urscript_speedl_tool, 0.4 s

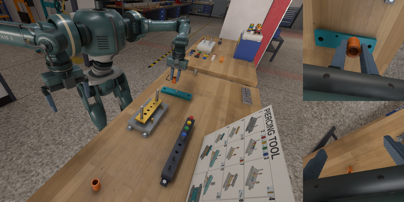R -271 343 426, -1 100 0, 68 1 74, 110. L 161 407 760, 0 100 1, -89 0 46, 25. Base. Camera 549, 4 61 79, 100 -6 0

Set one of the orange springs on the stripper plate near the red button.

speedl(in_tool([0.000, 0.000, 0.000, 0.00, 0.00, 0.00]), a=5) # right
rq_move(0) # right
speedl(in_tool([0.225, 0.066, -0.054, 0.00, 0.00, 0.00]), a=5) # left
rq_move(218) # left
set_base([0.000, 0.000, 0.000])
